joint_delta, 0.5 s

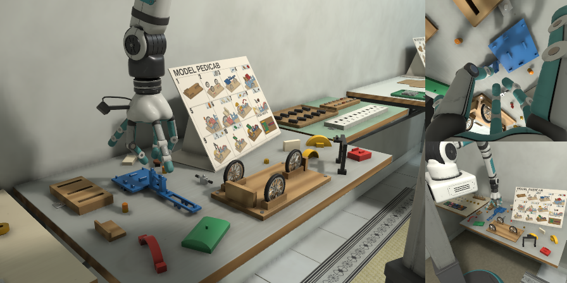R joints -33 73 88 -1 19 103, 495 285 89, 0 0 -100, 35 -94 0, 25, tips 0 -20 147, 112 -37 129, 12 16 146, -12 17 146, -113 -37 129. Torso joints 976. Base. Camera -290 478 388, 87 -38 -31, -40 -92 0

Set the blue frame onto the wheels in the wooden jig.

R501557454508486491499t500500500i500501500m500500500r500500500l500500501
